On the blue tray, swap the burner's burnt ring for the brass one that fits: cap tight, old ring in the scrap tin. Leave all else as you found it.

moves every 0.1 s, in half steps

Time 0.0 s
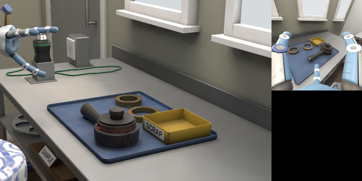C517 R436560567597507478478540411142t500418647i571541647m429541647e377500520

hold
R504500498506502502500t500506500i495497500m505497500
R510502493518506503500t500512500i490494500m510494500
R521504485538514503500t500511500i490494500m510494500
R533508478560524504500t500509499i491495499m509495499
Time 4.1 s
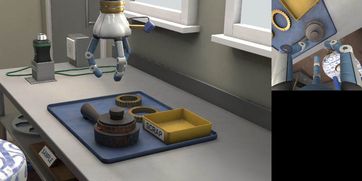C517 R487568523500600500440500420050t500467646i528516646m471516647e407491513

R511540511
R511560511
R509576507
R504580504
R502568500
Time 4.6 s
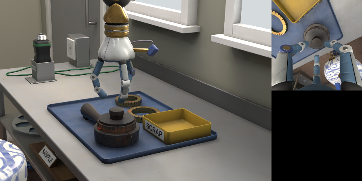C517 R489584525500600500440499420050t500467646i528516646m471516647e412496520

R500550500t500502500i498499500m503499500
R500532500t500504500i496498500m504498500
R500518500t500504500m504498500
R500508500t500504500i496498500m504497500
R500504500t500504500i496498500m504497500
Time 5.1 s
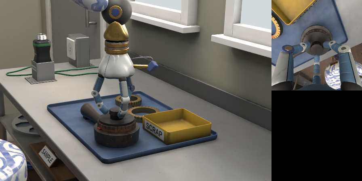C517 R489593525500600500440500420041t500471646i524514646m476514647e414498522

Rt500504500i496498500m504497500
Rt500504500i496498500m505498500
Rt500504500i501500500m501500500
Rt500505499i493496498m508496497
Rt500517492i477487488m523487487
Rt500528484i465479475m536479474
R500500500500498500500t500531481i462478470m539478469
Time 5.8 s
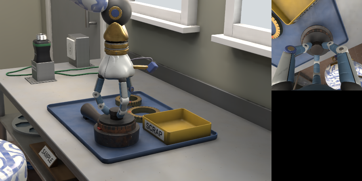C517 R489593525500600500440500420031t500477646i520512646m480512646e414498522

R500498500500490500500
R500498498500478500500
R500498498500462500500
R500498498500448500500e505490486
R500498500500432500500
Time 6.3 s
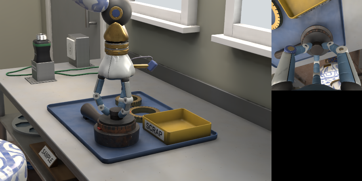C517 R489593525500600500463500407030t500478645i520513646m480511646e415496520

R500498500500420500500
R500498498502404500500
R500498498502394500500
R500498500500390500500
R500498500500388500500
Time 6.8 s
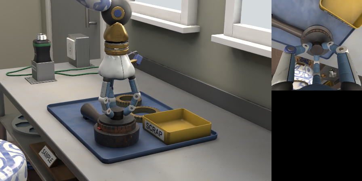C517 R489593525500600499549500413030t500478645i520513646m480511646e419491511

R500498500502386500500
R502498498502388500500e512488473
R502496500500388500500
R502498500500388500500
R502498500500388500500
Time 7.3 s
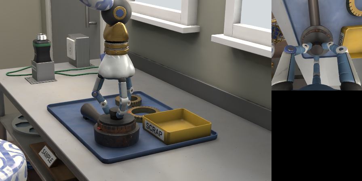C517 R489593525500600500600500498030t500478645i519513646m479511646e423488503

R502496500500388500500
R502496500500388500500
R502496500502388500500
R502496500500388500500
R502496500500388500500i464477471m539480470
